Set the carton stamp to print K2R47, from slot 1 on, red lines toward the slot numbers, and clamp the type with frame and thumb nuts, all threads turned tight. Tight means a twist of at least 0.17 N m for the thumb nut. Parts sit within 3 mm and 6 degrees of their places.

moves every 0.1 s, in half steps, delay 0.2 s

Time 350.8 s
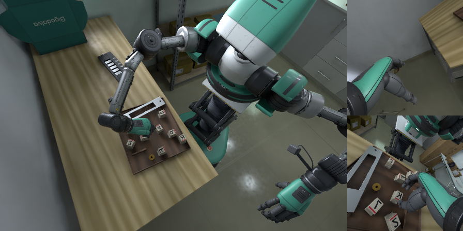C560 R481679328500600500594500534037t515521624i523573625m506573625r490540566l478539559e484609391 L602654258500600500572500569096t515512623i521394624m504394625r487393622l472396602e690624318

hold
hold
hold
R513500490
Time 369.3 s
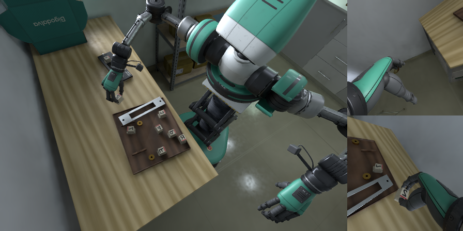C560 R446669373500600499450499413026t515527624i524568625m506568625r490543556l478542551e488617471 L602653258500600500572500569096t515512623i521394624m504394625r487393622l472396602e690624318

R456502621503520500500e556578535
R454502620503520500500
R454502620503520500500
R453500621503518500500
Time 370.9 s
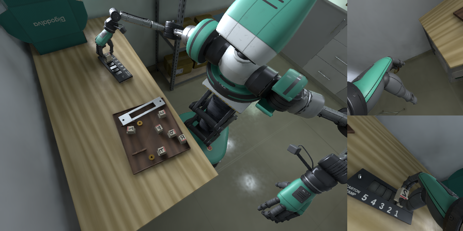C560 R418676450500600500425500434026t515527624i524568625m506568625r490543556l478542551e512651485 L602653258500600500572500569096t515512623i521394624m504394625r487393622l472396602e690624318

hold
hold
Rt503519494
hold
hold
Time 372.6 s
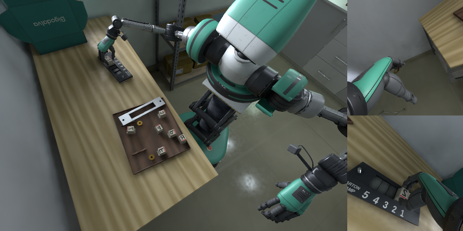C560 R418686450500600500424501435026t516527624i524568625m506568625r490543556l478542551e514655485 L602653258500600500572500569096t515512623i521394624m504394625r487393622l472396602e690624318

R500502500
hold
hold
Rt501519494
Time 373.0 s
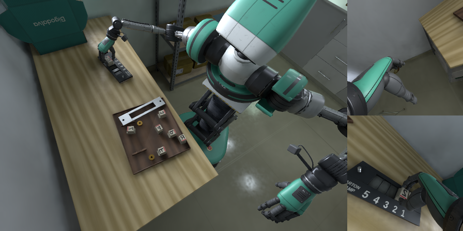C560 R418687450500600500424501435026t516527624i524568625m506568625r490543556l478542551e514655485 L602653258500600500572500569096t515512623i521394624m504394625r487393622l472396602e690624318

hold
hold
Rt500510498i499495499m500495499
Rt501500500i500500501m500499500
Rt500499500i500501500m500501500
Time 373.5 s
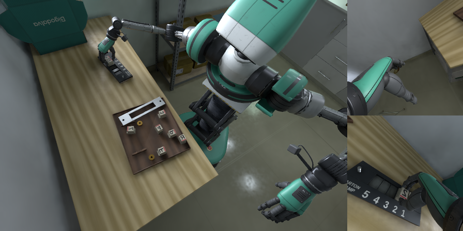C560 R418687450500600500424500435026t516527624i524568625m506568625r490543556l478542551e514655485 L602653258500600500572500569096t515512623i521394624m504394625r487393622l472396602e690624318

Rt500499500i500502500m500502500
Rt500499500m500502500
Rt500498500i500503500m500503500
Rt500497500i500502500
Rt500497500r500499501l500499501
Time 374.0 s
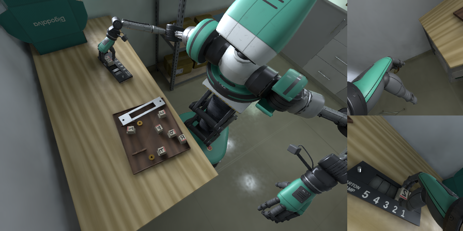C560 R418687450500600500424500435031t516525624i524570625m506570625r490543556l478542551e514655485 L602653258500600500572500569096t515512623i521394624m504394625r487393622l472396602e690624318

Rr500499502
Rt500498500i500501500r500498506l500499504
R500488500m500501500r500499504l501499504
R501468502r500497504l501499506e497488505
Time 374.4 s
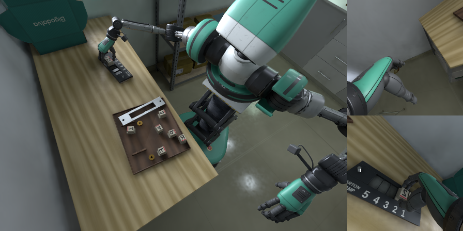C560 R418687450500600500424500435036t516522624i524572625m506573625r490542557l478541551e514655485 L602653258500600500572500569096t515512623i521394624m504394625r487393622l472396602e690624318

R509446493r500499505e496484508
R523428477l500499504e497486505
R543430454500494500500r500501503l500500502e504494505
R564452429500488500500l500500501
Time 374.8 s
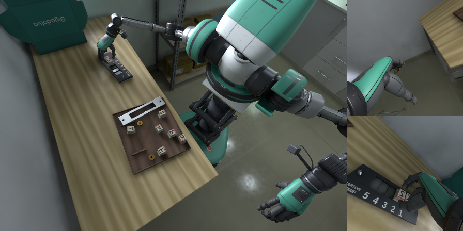C560 R419681450500600500424500435038t515521624i524573625m506573625r490539563l479540557e514653486 L602653258500600500572500569096t515512623i521394624m504394625r487393622l472396602e690624318

R580478414500482500500r500500501
R584490409499474498500
R585500408499468498500
R585502408499466498500e507502502
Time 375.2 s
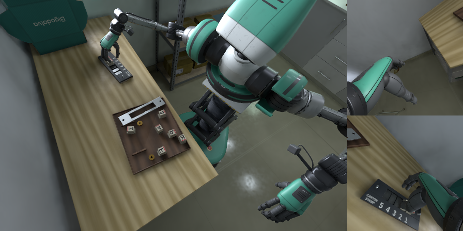C560 R431670436499600501429500429038t516520624i524573625m506573625r490540566l478539559e516654487 L602653258500600500572500569096t515512623i521394624m504394625r487393622l472396602e690624318

R587500406500464497500
R587500406500464497500
R584502406499464498500
R584502406499464498500
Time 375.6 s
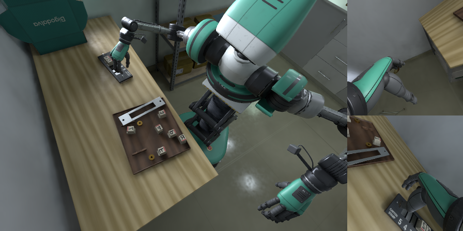C560 R450670415500600501449500414038t516520624i524573625m506573625r490540566l478539559e518655487 L602653258500600500572500569096t515512623i521394624m504394625r487393622l472396602e690624318

R587500406499466498500e465472494
R587500406499466498500e453462489
R587500406499464498500e442448484
R584500406497464500500e433430476
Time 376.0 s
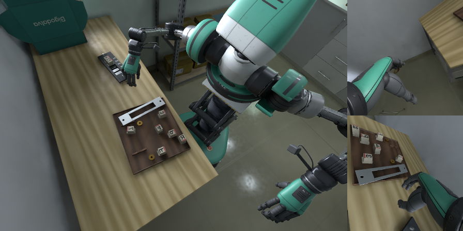C560 R468670395500600501472501404038t516520624i524573625m506573625r490540566l478539559e512651485 L602653258500600500572500569096t515512623i521394624m504394625r487393622l472396602e690624318

R584500406497464500500
R585500408499466498500
R585500408499466498500e424338420
R584500406499466498500e439336393
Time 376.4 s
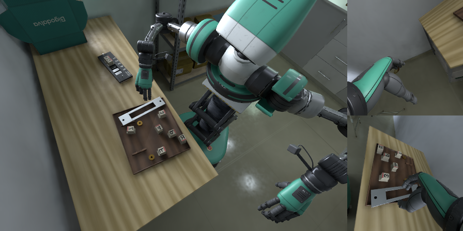C560 R486670375500600501499501400038t516520624i524573625m506574625r490540566l478539559e497635480 L602653258500600500572500569096t515512623i521394624m504394625r487393622l472396602e690624318

R584502406497466500500e456366369
R584500406497466500500
R585500405498468497500
R584502403496472498500
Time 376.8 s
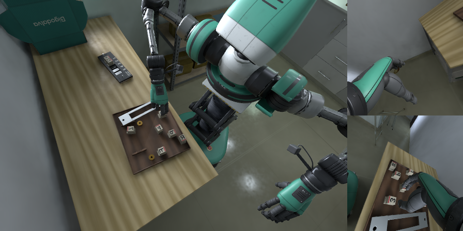C560 R504670355499600501525502403038t516520624i524573625m506574625r490540566l478539559e483601458 L602653258500600500572500569096t515512623i521394624m504394625r487393622l472396602e690624318

R581510409497480500500e497480367
R575518418497488500500e497510383
R556528438496494498500e493534414
R527534466e490538455
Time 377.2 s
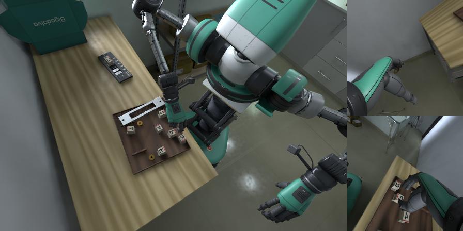C560 R522671335499600501544502410038t516520624i524573625m506574625r490540566l478539559e481590427 L602653258500600500572500569096t515512623i521394624m504394625r487393622l472396602e690624318

R506532488e489532483
R500518497
R500508500
R499504498500500500500
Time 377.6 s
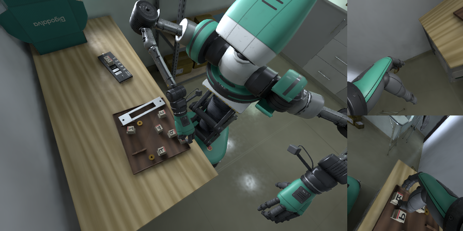C560 R530677326500600500547500412038t516520624i524573625m506574625r490540566l478539559e479597415 L602653258500600500572500569096t515512623i521394624m504394625r487393622l472396602e690624318

hold
hold
hold
hold
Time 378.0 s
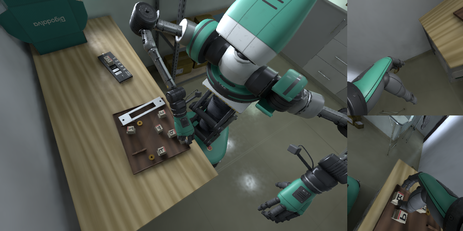C560 R530679326500600500547500411038t516520624i524573625m506574625r490540566l478539559e479598414 L602654258500600500572500569096t515512623i521394624m504394625r487393622l472396602e690624318

R497514500
R493530498
R494538499500502500500
R497538500t499502500i500497500m500497500
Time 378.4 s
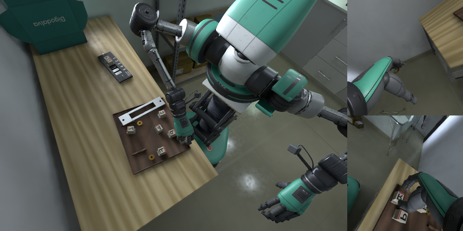C560 R529681326500600500547500412038t516520624i524573625m506574625r490540566l478539559e479598414 L602653258500600500572500569096t515512623i521394624m504394625r487393622l472396602e690624318

R500526500t499508500i500491500m500492500
R500516503t500503500i500497500m500497500
R500506500t501507499i500497499m500497499r500500499
R500504500t501514497i499495498m500495498r500500497l501500497
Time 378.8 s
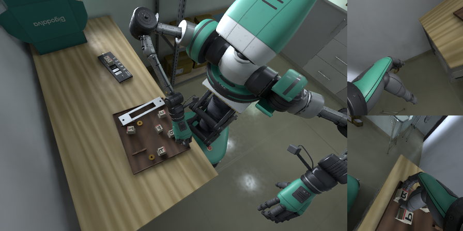C560 R529688326500600500546500411029t515524624i524568626m506569625r490540566l478539559e478600411 L602653258500600500572500569096t515512623i521394624m504394625r487393622l472396602e690624318

R500502500t502521494i499490497m499491497
Rr500500497
Ri499489498m499490497r500500497l501500498
Rm500490497r500500497l500500498
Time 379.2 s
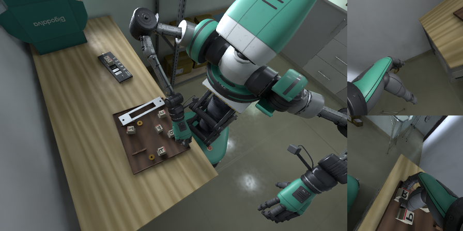C560 R529688326500600500546500411026t515527624i524568625m506568625r490540563l479539557e478601411 L602653258500600500572500569096t515512623i521394624m504394625r487393622l472396602e690624318

R500498500r500500497l500500498
R500480500r500500497l500500498
R497458502
R487432510500504500500r500501498l500501498
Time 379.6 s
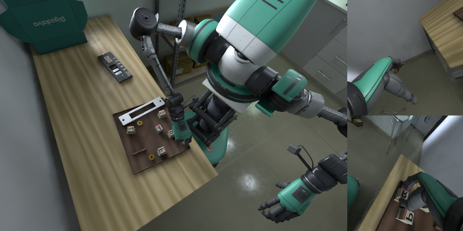C560 R529688326500600500546500411026t515527624i524567625m506568625r490540560l479539554e478601411 L602654258500600500572500569096t515512623i521394624m504394625r487393622l472396602e690624318

R475420523500510500500
R456436535500532500500e502474574
R443462544502554499500r499501499l500501499e506476579
R437480547502564499500e507486576
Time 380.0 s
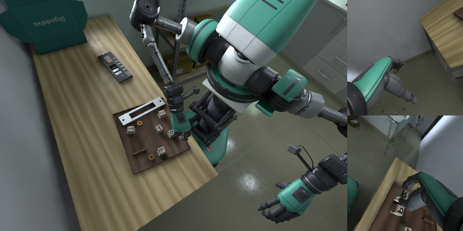C560 R525673329500600500540500408026t515527624i524567625m506568625r491541558l479540552e479596419 L602653258500600500572500569096t515512623i521394624m504394625r487393622l472396602e690624318

R437492547501566502500e505498568
R437498547501566502500r500501499l500501499
R437500547500568500500
R436500548500568500500
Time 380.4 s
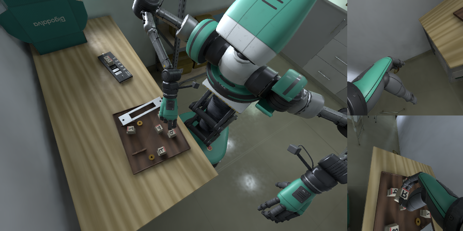C560 R511670339500600500494500400026t515527624i524567625m506568625r490541557l478541552e480593436 L602653258500600500572500569096t515512623i521394624m504394625r487393622l472396602e690624318

R436500548503566500500
R437500547503566500500
R437502547501566502500e503512520
R436502548501568502500e501512517
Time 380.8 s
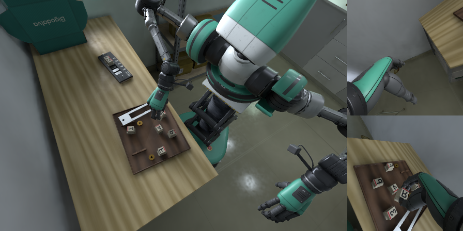C560 R498670350501600500447500415026t515527624i524567625m506568625r490542556l478542551e481596447 L602653258500600500572500569096t515512623i521394624m504394625r487393622l472396602e690624318

R436502548503568500500e500508510
R436500548503566500500
R437500549503566500500
R438500551501568502500
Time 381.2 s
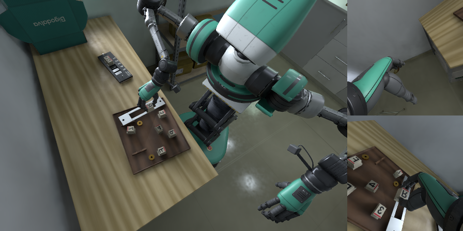C560 R484670360501600499413500451026t515527624i524567625m506568625r490542556l478542551e482599452 L602654258500600500572500569096t515512623i521394624m504394625r487393622l472396602e690624318

R440500553501568502500
R441500554503566500500
R445500556503566500500
R447502559503568500500
